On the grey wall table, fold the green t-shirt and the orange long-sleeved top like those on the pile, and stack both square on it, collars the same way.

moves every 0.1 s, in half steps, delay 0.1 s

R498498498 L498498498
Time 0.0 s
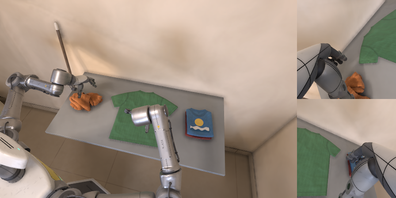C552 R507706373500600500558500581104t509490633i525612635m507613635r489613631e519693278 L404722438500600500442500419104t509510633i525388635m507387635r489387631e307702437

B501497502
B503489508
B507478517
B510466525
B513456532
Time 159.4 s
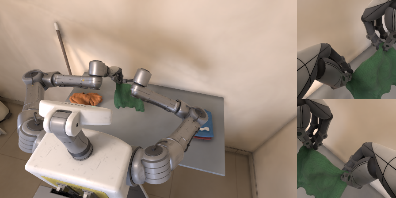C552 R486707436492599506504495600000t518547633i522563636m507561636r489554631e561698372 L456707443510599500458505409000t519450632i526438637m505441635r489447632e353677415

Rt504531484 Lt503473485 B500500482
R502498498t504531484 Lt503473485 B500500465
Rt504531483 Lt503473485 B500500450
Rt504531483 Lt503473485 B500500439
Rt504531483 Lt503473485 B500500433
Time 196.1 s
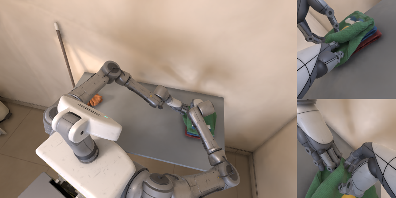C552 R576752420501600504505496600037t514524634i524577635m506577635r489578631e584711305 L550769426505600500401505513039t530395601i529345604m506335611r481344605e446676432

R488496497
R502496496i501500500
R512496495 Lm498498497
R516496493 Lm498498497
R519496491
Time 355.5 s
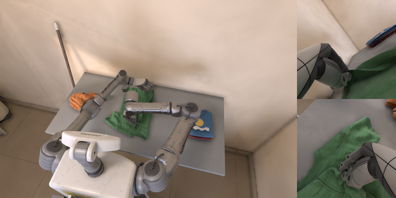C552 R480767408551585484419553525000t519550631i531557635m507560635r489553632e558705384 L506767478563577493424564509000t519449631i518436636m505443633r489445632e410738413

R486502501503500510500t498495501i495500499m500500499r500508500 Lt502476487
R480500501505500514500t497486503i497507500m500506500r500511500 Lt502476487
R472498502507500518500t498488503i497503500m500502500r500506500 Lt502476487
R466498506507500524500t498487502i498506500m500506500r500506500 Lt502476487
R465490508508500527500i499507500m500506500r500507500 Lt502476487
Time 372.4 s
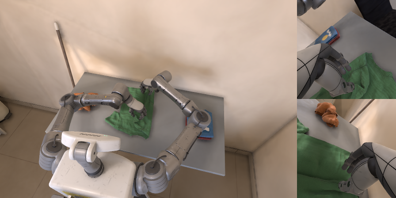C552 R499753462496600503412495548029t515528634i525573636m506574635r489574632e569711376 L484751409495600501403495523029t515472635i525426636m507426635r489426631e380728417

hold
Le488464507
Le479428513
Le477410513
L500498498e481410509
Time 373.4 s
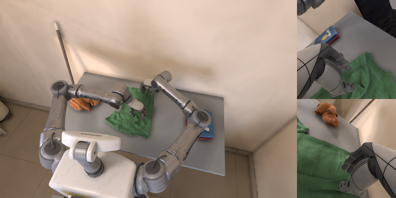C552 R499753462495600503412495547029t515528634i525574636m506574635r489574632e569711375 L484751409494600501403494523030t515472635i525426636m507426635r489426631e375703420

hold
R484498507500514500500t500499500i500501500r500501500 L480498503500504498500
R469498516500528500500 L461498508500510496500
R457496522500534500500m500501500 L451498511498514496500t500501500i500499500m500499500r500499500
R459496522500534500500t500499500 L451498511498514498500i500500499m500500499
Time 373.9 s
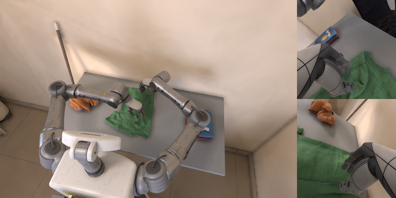C552 R496754463496600503417495555030t515528634i525574636m506574635r489575632e568711377 L480751410496600501404496526030t515472635i525426636m507426635r489426631e371703419

R459498522500534500500i500501500m500501500r500501500 L453498511500514498500t500502500i500499500m500499500
R461498522502534500500t500499500m500501500e471498522 L453500511500514498500t500501500
R461498522502532500500t500499500 L453498511498512498500r500499500
R461496520502532500500m500501500 L453498511498512498500t500501500i500499500m500499500
R461498520502534500500t500499500i500501500r500501500 L455498511498514498500r500499500e467494488
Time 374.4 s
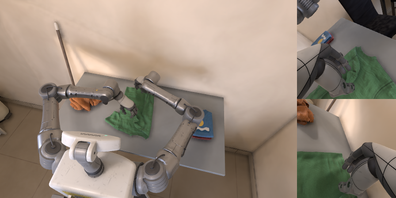C552 R486754470497600504438495578033t515527634i525575636m507575635r489576632e561711382 L468751413499600501408499538032t515473635i525425636m507425635r489425631e360704416

R461500522502534500500 L455500513498514500500r500499500e469498488
R463504522500532500500 L457504512500512500500e475506489
R465506522500532500500 L459512510500512500500e475514489
R465510520500532500500 L459516510498512500500e477516489
R465508522500532498500t500499500 L461514510498512498500m500499500e479510489
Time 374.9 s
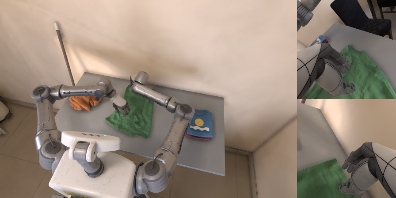C552 R476755476498600504464495593034t514526634i525576636m507576635r489577632e550713388 L456752417500600500413500549034t514474635i525424636m507424635r489423631e351705412

R465512522500532498500 L461516510498510500500
R465512522500532500500 L463514510500510500500
R467508522500532500500 L463514510500512500500
R467510520500532500500 L461516510500512500500
R467510520500532498500 L461516508498510500500
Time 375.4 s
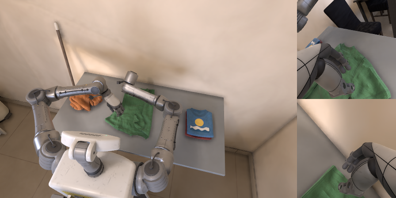C552 R466758483499600504493496600035t514525634i525576636m507576635r489577632e534715394 L446756420502600499418502558034t514474635i525424636m507423635r489423631e345707408

R467510520500530498500 L465514508498510498500
R479504511502520500500 L478506505
R494500502
L504498496
hold
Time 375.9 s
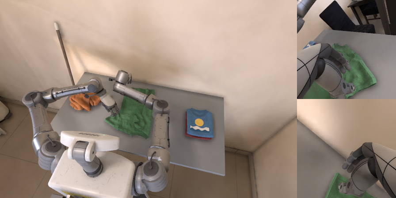C552 R460760487500600504513496599035t514525634i525576636m507576635r489577632e521716397 L438759422503600497422504563034t514474635i525424636m507423635r489423631e341709406

hold
hold
R498520498 L504520496
R498542496 L508542492
R498554496 L510554493
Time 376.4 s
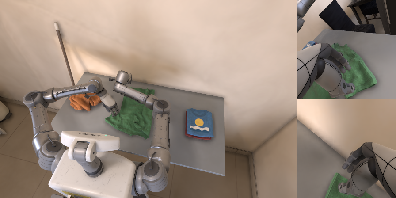C552 R459763487500600504513496599035t514525634i525576636m507576635r489577632e520719396 L439762421503600497422504563034t514474635i525424636m507423635r489423631e341712406

R500548496500500500500e490522497 L506550494e510524503
R500532496 L504530494
L502508496502502500500
R500498496
L502498496
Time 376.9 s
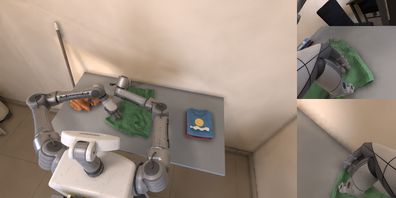C552 R459771487500600504513496599035t514525634i525576636m507576635r489577632e520722396 L440771421503600497423504563034t514474635i525424636m507423635r489423631e342715406

hold
hold
hold
R504496496 L504498496
hold
hold
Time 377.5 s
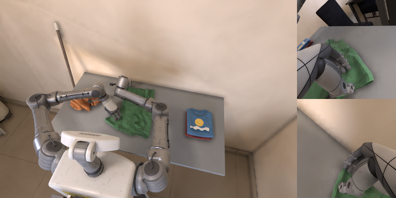C552 R459771487500600504513496599035t514525634i525576636m507576635r489577632e520722396 L441771421503600498423503564034t514474635i525424636m507423635r489423631e343715406

L500498498
hold
hold
R502502498 L502502498
R502504498 L502504498
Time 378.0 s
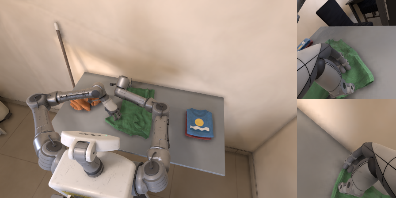C552 R459771487500600504513496599035t514525634i525576636m507576635r489577632e520722396 L440771421503600498423503564034t514474635i525424636m507423635r489423631e343715406

R500506496 L502504496
R500506496 L502502496
L500504498t500501500
L500504498
L500504498
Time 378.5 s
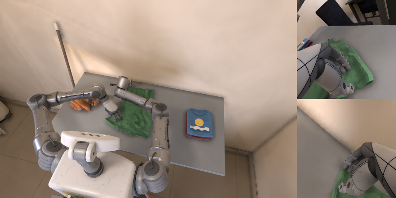C552 R459772487500600504513496599034t514526634i525576636m507576635r489577632e520722396 L441772420503600498423503564034t514474634i525424636m507423635r489423631e343715406

Lt500501500
hold
L502504498
Lt500501500
hold
Rt500499500 Lt500501500
L500504498
Rt500502500i500497500r500497500 Lt500499500i500501500r500502500
R500506496t500506499i500495499m500498500r500493500 L502504498t500494499i500504499m500502499r500506500
R500506494t501515497i499491498m500496499 L504504496t501484497i499510498m500505499
R502506494t502523493i499487496m500493498 L504504494t502473492i499515496m500508498
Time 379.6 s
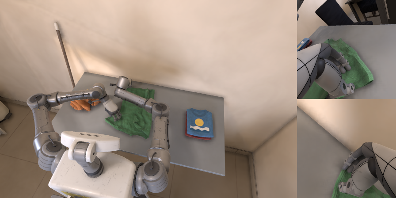C552 R459772486500600503513497599030t515528634i525573635m507575635r489572632e520722396 L441772420502600498423503564031t515473634i525427635m507424635r489427632e343716406

R502504494t503530489i499484495m500491497r500498499 L504504494t503469488i498517494m500510497r500502500
R502502492t501521492m500492498r500498500 L504502496t501478492i499513496m500508498r500504500
R500502492t500513495i499492498m500494499r500497500 L504500494t500488495m500506499r500504500
R500502492t499510497r500496500 L504500494t500490497i499509498m500504500r500504500
Rt500510497m500496500r500496500 L506502494t500489496i499511497m499505500r500504500
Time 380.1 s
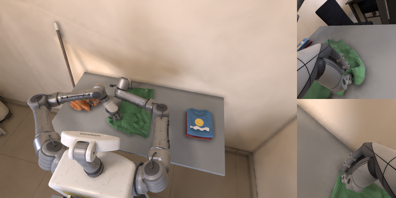C552 R459773485500600504513496599000t519548629i524563633m507565633r489567632e521723395 L442773420503600498423503564001t518453629i524437633m507435633r489433631e343716407

R502504494t499508498i499491498r500496500 L506504496t500491497i499510498r500504500
R502506494t499508498r500497500 L506504496t500491497r500504500
R502506492t499506498m500497500r500497500 L504504496t500492497m500503499r500503500
R500508492t500509496i499488496m500495499r500497500 L504506494t500488496i499510497m500504499r500503500
R500508492t500508497i499489497 L506506494t500488496
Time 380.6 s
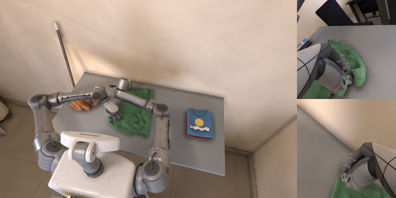C552 R459773484500600504513496599000t519548630i524564634m507564634r489562632e521724395 L442773419503600498423503564001t518455630i524439634m506437634r489439632e344716407

R500508492t501516493i498484495m499493498 L506504494t502479490i498515494m500507497
R502508492t501517492i498484494r500499500 Lt502478490r500501500
R502508492t502522489i498481492m499492497r500498500 L504504496t502476489i498517493m500508497r500501500
R502506492t502523489 L506504494t502475488
R502506492t502523488i498480492m500492497 Lt502475488i497518492m500508497r500501500
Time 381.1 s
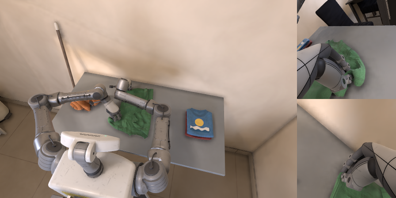C552 R459773483500600504513495599000t518548630i525563635m506562634r489559632e522724395 L443773418503600498423504564000t518453631i526439635m506439634r489441632e344716407

R500506492t502524488r500499500 L504506494t502474487i496519492r500502500
Rt502523488r500499500 L504506494t503474487m500508496
Rt502524488m500491496r500498500 Lt503474487m500507497
Rt502524487i494482492 Lt503474487i497520492
Rt502524487 Lt503474487r500501500
